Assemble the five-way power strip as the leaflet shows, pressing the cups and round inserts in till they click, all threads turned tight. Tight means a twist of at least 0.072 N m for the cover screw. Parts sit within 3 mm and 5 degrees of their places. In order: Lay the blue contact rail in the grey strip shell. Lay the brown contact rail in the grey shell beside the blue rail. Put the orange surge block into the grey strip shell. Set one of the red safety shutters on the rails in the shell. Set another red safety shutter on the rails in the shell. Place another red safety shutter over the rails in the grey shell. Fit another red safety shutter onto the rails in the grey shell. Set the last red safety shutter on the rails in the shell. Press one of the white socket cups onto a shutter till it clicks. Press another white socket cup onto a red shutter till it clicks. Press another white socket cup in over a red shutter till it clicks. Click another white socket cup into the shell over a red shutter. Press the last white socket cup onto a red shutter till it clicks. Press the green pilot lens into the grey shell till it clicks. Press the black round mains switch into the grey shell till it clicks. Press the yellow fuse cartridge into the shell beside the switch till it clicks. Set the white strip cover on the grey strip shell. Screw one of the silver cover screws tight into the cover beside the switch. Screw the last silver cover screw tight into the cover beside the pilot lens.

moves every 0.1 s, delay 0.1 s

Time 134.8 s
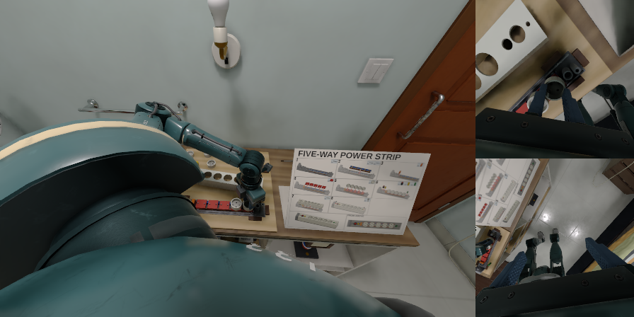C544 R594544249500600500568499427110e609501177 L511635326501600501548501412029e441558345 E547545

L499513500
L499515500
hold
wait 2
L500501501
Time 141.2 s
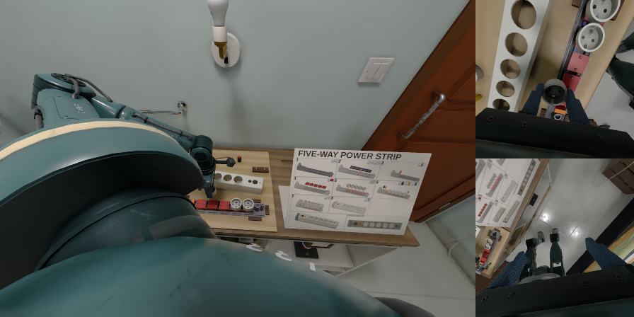C545 R594543248500600499568499427110e609501177 L475631334500600501498501400041e410536329 E547545

L503516484500503500500
L501511493
L500504499
hold
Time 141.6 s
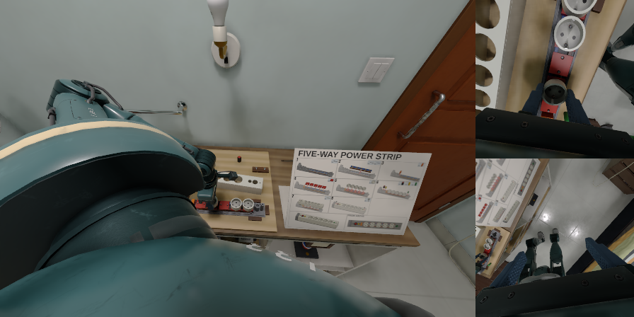C545 R594543248500600499568499427110e609501176 L476636328500600501494501400041e413540332 E547545

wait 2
L500502500
L500503500
L500504500
L500504500
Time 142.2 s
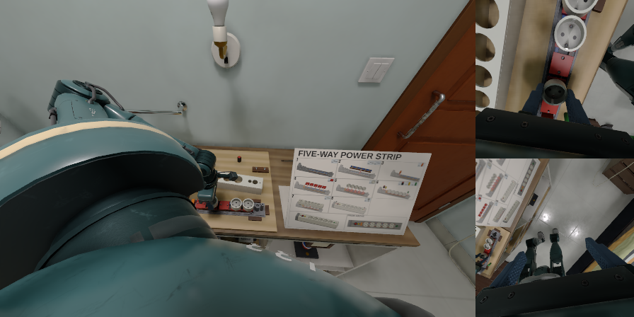C545 R594543248500600499568499427110e609501176 L476637328500600501494501400041e414540332 E547545

L500503500
L500502500
hold
hold
L500501500500500499510
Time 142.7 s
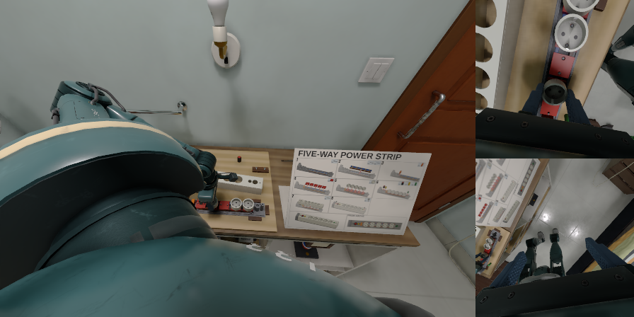C545 R594543248500600499568499427110e609501177 L476638328500600501494501400041e414541332 E547545

hold
L500501500500500500500
hold
L500495500
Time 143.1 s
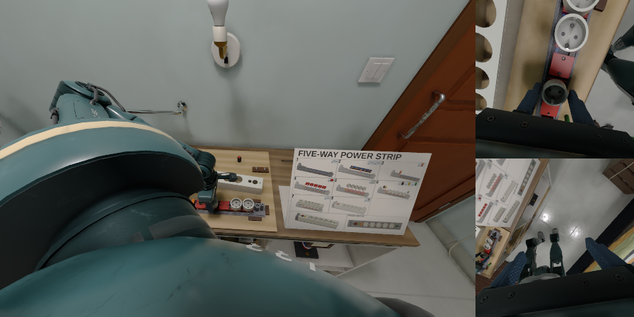C545 R594543248500600499568499427110e609501176 L476639328501600501494501400051e414541332 E547545

L500487500
L500485500
L500490499
hold
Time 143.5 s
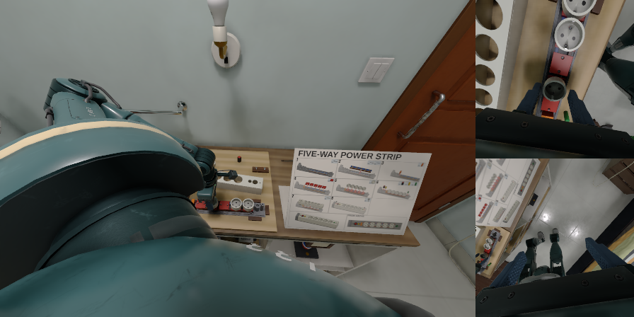C545 R594543248500600499568499427110e609501176 L476635328501600501494501400051e413539331 E547545

L501499500
L501500501500500500478
hold
L500500500
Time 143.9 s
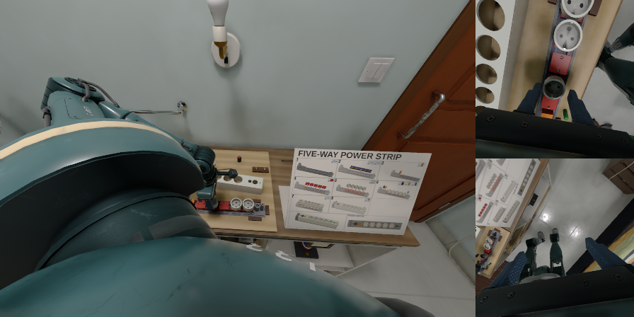C545 R594543248500600499568499427110e609501176 L476633328501600501494501400046e412538331 E547545

hold
hold
L500503500
L500507500
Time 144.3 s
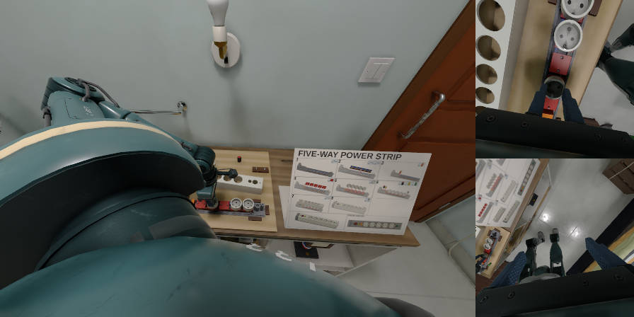C545 R594543248500600499568499427110e609501176 L476633328501600501494501400029e412538331 E547545

L500511500
L499514500
L499515500
hold
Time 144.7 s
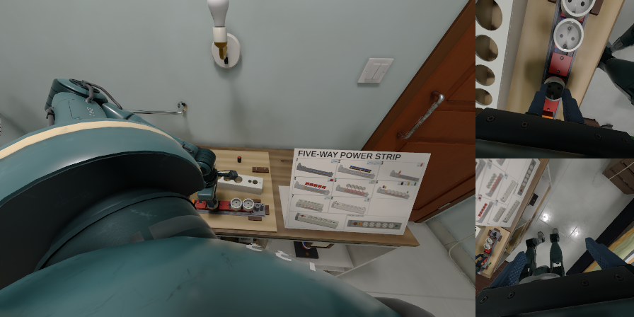C544 R594544249500600500568500427110e609501177 L476635329501600501494501400029e413539332 E547545

hold
hold
L499502501
L499490504499501500530
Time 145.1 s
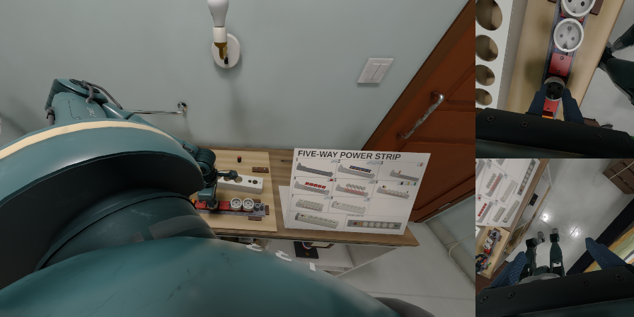C544 R594544249500600500568500427110e609501177 L476635329500600501494501400029e413539332 E547545

L497481519500506500500
L495479535500512500500
L493486548500515500500
L492494554500516500500
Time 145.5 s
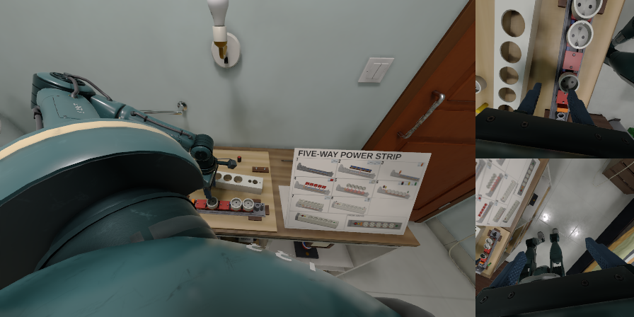C545 R594543249500600499568499427110e609501177 L475628339500600500482500402054e410535329 E547545

L491500555500517500500
L492502554501518500500
L492505554501518500500
L492507553500517500500
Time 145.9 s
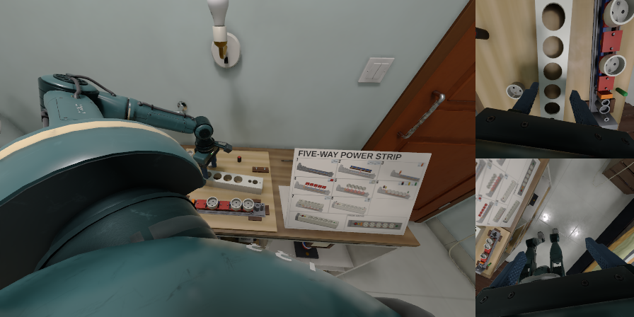C545 R594543248500600499568499427110e609501176 L471628362500600500459500409059e412537330 E547545

L492511552500516500500
L493513546501514500500
L495516533501511500500
L497515521501507500500
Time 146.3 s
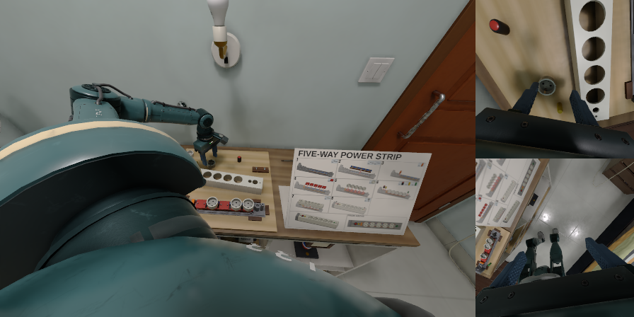C545 R594543248500600499568499427110e609501176 L468633382501600500440500420059e418543335 E547545

L499510510
hold
hold
hold
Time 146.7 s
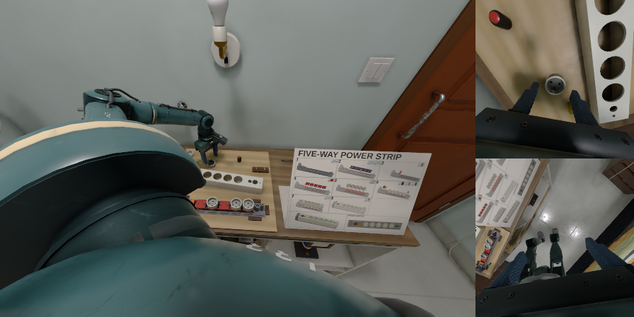C545 R594543248500600499568499427110e609501176 L468636386501600500437501423059e421546338 E547545

L499510499
L499519499
L500521499
L500516500
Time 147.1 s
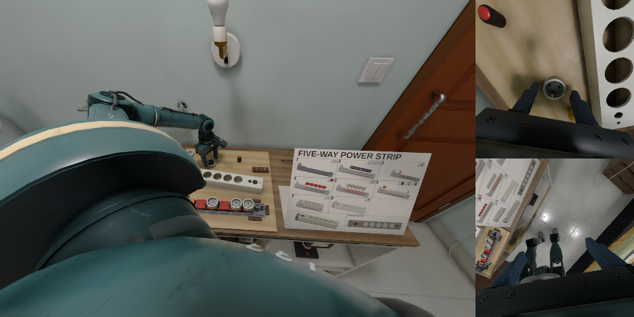C545 R594543248500600499568499427110e609501176 L467641386500600500437500423059e422548338 E547545

L500510500
L500504500
hold
L501501500500501500460
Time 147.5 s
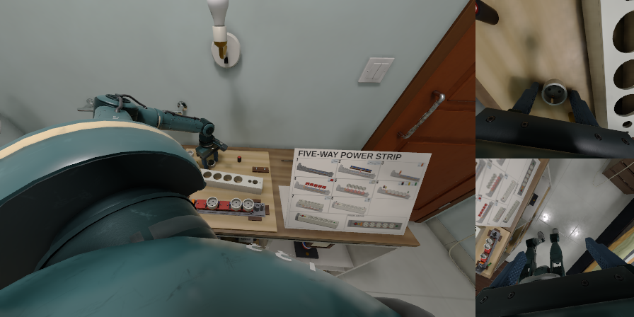C545 R594543248500600499568499427110e609501176 L467645386500600500437500423059e424550339 E547545

L500500501500501500460
L500500500500500500460
L500500500500499500460
L500500500500500500490
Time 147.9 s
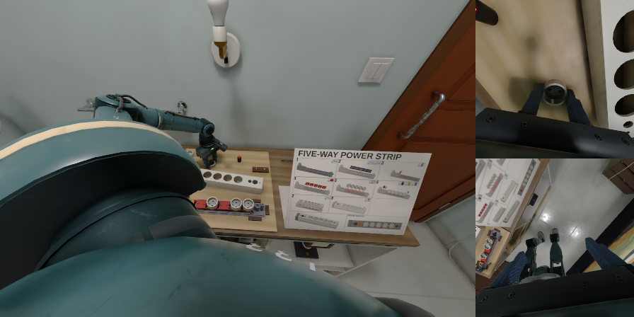C545 R594543248500600499568499427110e609501176 L467645386500600500436500423041e424550339 E547545

L500500500500500500490
L500500500500500500490
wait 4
L500488500
L501476498500499500500
L504466489500496500500
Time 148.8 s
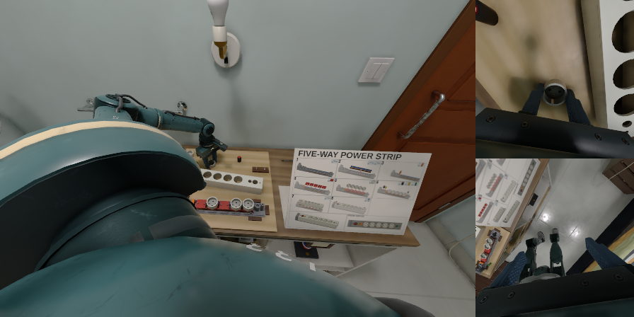C545 R594543248500600499568499427110e609501176 L467643386500600500436500423041e423549338 E547545

L508463477500493500500
L512469465500490500500
L515479455500487500500
L517489451499485500500
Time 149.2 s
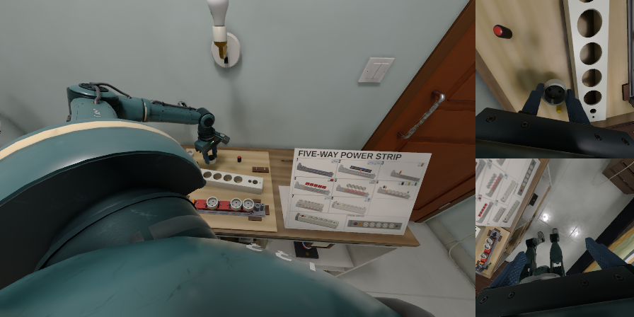C545 R594543248500600499568499427110e609501177 L471629377500600501444501417041e417542335 E547545

L517495450499484500500
L517500449499484500500
L517503450499484500500
L517506450499484500500
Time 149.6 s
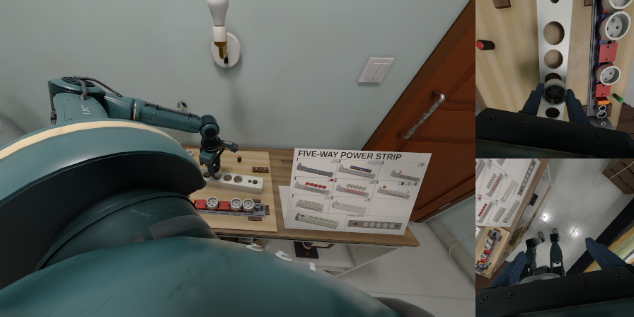C545 R594543248500600499568499427110e609501176 L478626355500600501464501407041e414538332 E547545

L518509450500484500500
L516512454500486500500
L514514460499487499500
L509517474499491499500
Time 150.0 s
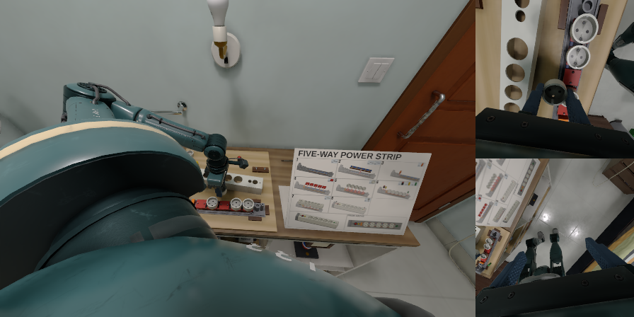C545 R594543248500600499568499427110e609501177 L485630335500600501486501401041e417543335 E547545

L504518488500496500500
L501513497e507504505
Le502500502
L500500501
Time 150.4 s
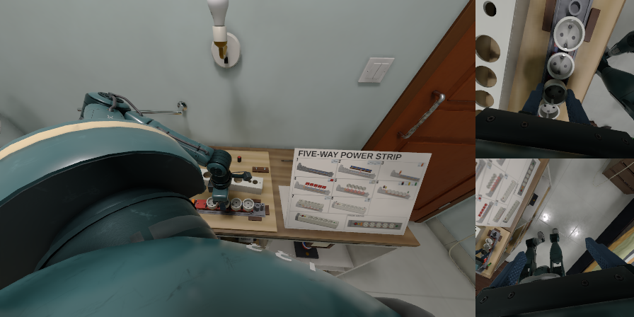C545 R594543248500600499568499427110e609501176 L487636327500600500494500400041e421548337 E547545

hold
hold
hold
L500501500
L500502500
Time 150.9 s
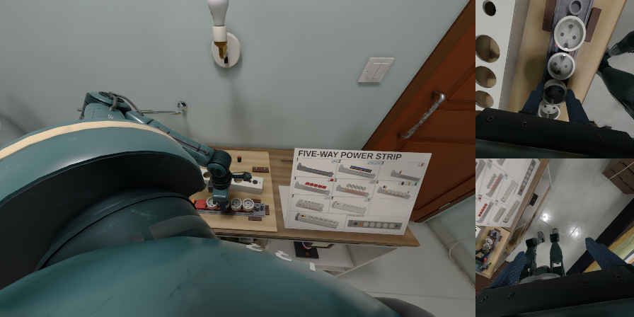C545 R594543248500600499568499427110e609501176 L487636327500600501494501400041e420548337 E547545

L501503500
L501504500
L500503500
L500502500
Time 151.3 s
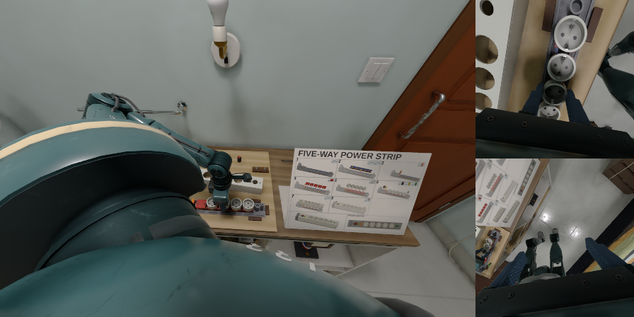C545 R594543248500600499568499427110e609501176 L487638327500600501494501400041e421548337 E547545

hold
L500501500
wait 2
L500500500500499500510
hold
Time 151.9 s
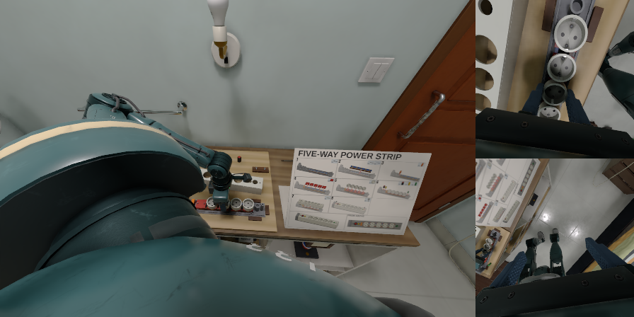C545 R594543248500600499568499427110e609501176 L487638327500600501494501400041e421549337 E547545

hold
hold
L500496500
L500488500
L500486500
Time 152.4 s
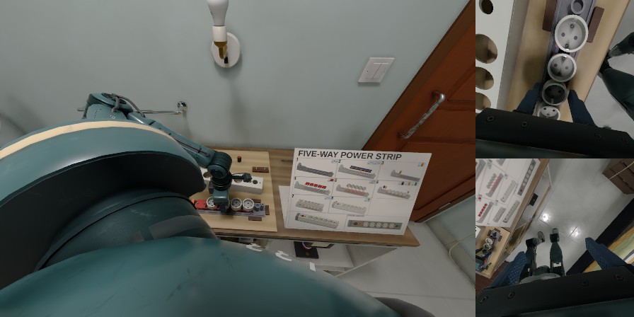C545 R594543248500600499568499427110e609501176 L487638327500600501495501400051e421548337 E547545

L500490500
hold
hold
L500500500500500500478
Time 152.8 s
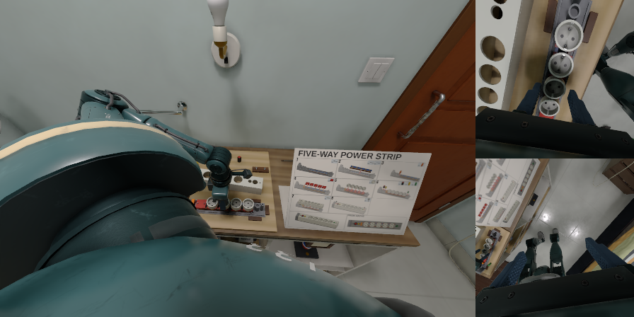C545 R594543248500600499568499427110e609501176 L487633327500600501495501400051e420546336 E547545

hold
hold
hold
hold
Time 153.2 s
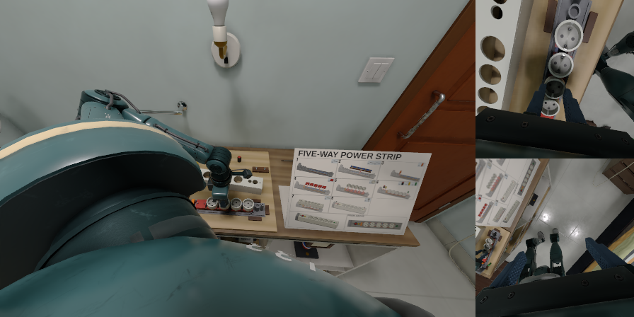C545 R594543248500600499568499427110e609501176 L487633327500600501495501400029e420546336 E547545

L500503500
L500507500
L500512499
L500514500
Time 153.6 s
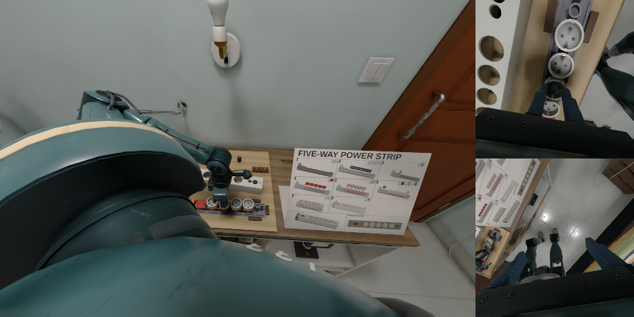C545 R594543248500600499568499427110e609501176 L487635327500600501495501400029e420547337 E547545

L499515500
hold
hold
hold
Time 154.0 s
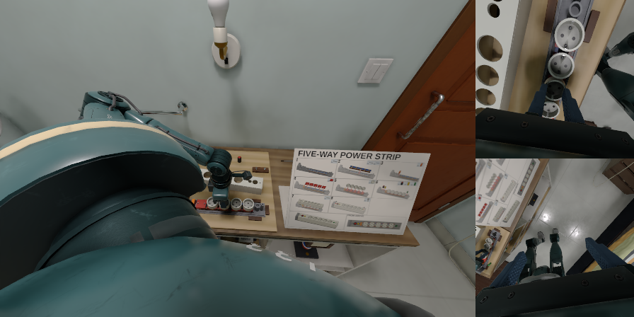C544 R594544249500600500568500427110e609501177 L488635328500600501495501400029e420547337 E547545

L500503500
L498492502499499500530
L490483514499495499500
L481480528500490499500
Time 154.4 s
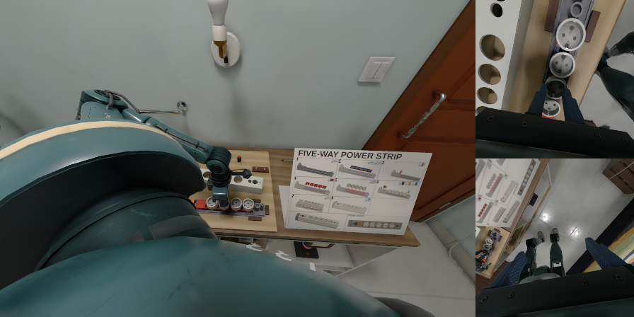C545 R594543248500600499568499427110e609501176 L487633328500600500496500400034e419546336 E547545

L474487539501486499500
L472494543500484498500
L471498545500483498500
L471500544501484498500
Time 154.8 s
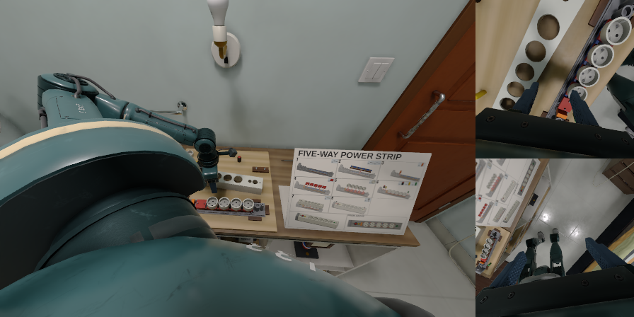C545 R594543248500600499568499427110e609501176 L476628345503600500518500402059e412536330 E547545

L470502544501484498500e492494492
L470503544501484498500
L471503545501483498500
L470504544501483498500
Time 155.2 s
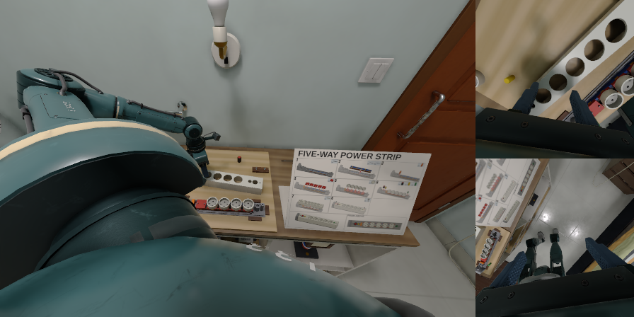C545 R594543248500600499568499427110e609501176 L463629364506600502541500409059e408533327 E547545

L471504544502484499500
L470505544502484499500
L471506544501483499500
L471507544501484499500
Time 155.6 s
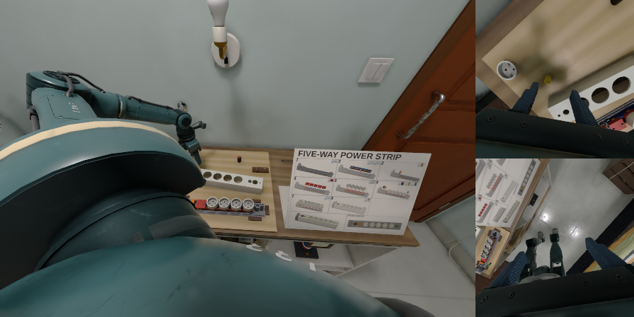C545 R594544248500600499568499427110e609501176 L450631383507600505562500421059e410534328 E547545

L472508542501485499500
L474509537502486499500
L480509528501489500500
L487509519501493500500
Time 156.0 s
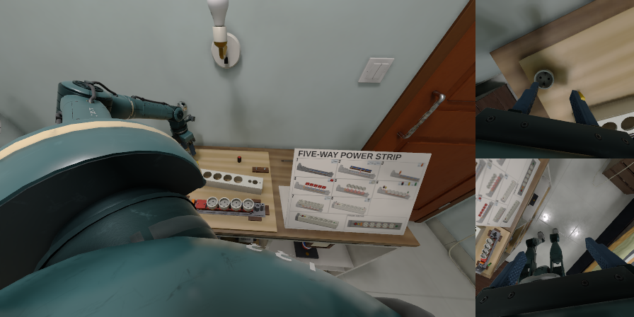C545 R594544248500600499568499427110e609501176 L439634400508599508578499437059e415541333 E547545

L494506510
L497502503501499501500
hold
hold
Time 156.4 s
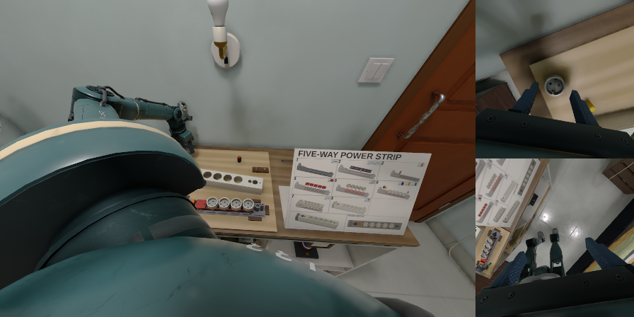C545 R594544248500600499568499427110e609501176 L436636404507599509580500440059e418544335 E547545

L501509500
L501518500
L500520500
L499516500499500500500
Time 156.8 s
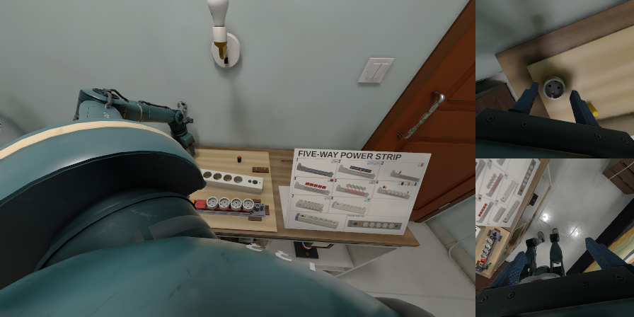C545 R594544248500600499568499427110e609501176 L437641404507599509580500440059e419546336 E547545

L500510500
L500505500
hold
hold
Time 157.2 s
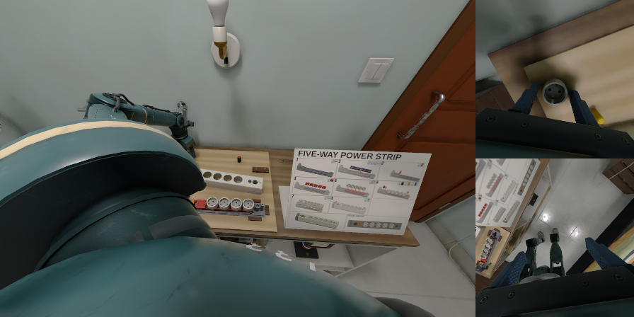C545 R594544248500600499568499427110e609501176 L437645404507599508580499440059e422549337 E547545

L500500500500500500460
L500500500500500500460
L500500500500500500460
L500500500500500500460
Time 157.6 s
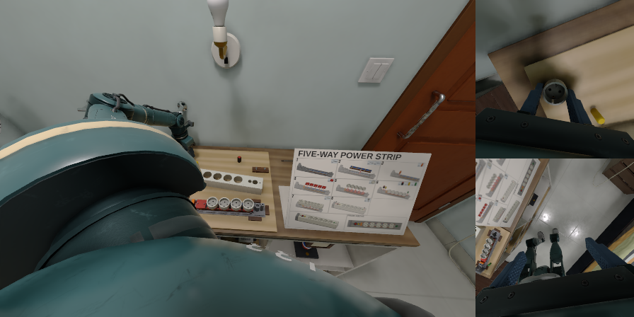C545 R594544248500600499568499427110e609501176 L437645404507599508580499440042e422549337 E547545

L500500500500500500490
L500500500500500500490
L500500500500500500490
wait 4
L501488497500501500500
L503476493500503500500
L507469481500507500500
